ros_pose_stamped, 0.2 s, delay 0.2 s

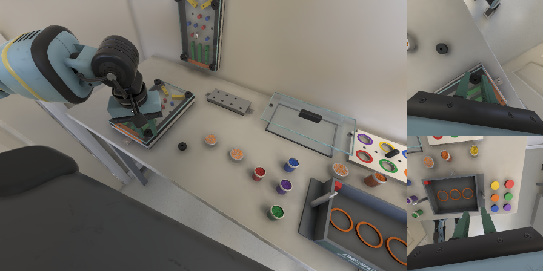R 373 -366 182, 0 0 -100, 0 -100 0, 26. L 412 292 55, 0 0 -100, -58 82 0, 25. Base. Camera 210 30 429, 55 24 -80, 40 -91 0
right_pose: {position: {x: 0.3728, y: -0.3663, z: 0.1821}, orientation: {x: 1.000, y: 0.000, z: 0.002, w: 0.000}}
right_gripper: {position: 0.0259}
left_pose: {position: {x: 0.4123, y: 0.2922, z: 0.0551}, orientation: {x: -0.304, y: 0.953, z: 0.001, w: 0.002}}
left_gripper: {position: 0.0247}
base: {forward: 0.0000, left: 0.0000, turn_left: 0.000}

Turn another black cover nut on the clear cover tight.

right_pose: {position: {x: 0.3727, y: -0.3666, z: 0.1821}, orientation: {x: 1.000, y: 0.000, z: 0.002, w: 0.000}}
left_pose: {position: {x: 0.4113, y: 0.2918, z: 0.0552}, orientation: {x: 0.172, y: 0.985, z: 0.002, w: 0.002}}
left_gripper: {position: 0.0158}
base: {forward: -0.0001, left: 0.0000, turn_left: 0.000}
